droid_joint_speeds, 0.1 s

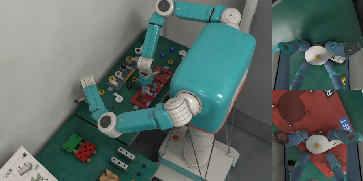R joints 96 12 -107 95 91 -55 2, 338 24 831, 0 1 -100, -14 99 1, 48, tips 0 -31 123, 31 0 123, 0 31 123, -30 0 122. L joints 55 37 -55 71 -115 85 51, 536 244 812, 0 -1 -100, 98 21 0, 41, tips 0 26 123, 27 0 123, 0 -28 123, -26 0 123. Torso joints 467. Base. Camera -232 948 2415, 32 -46 -83, -86 -50 -6

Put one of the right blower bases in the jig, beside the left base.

[0.05, 0.24, -0.02, 0.32, -0.07, 0.02, 0.14, 0.60, 0.000, 0.000, 0.000, 0.000, 0.000, 0.000, 0.000, 0.010, 0.001, 0.000, 0.000, 0.000, 0.00, -0.01, 0.00, 0.00, 0.00, 0.00, 0.00, 0.80, 0.000, -0.010, -0.004, 0.000, 0.000, 0.000, 0.000, 0.010, -0.005, 0.000, 0.000, 0.000, 0.001, 0.000, 0.000, 0.00]
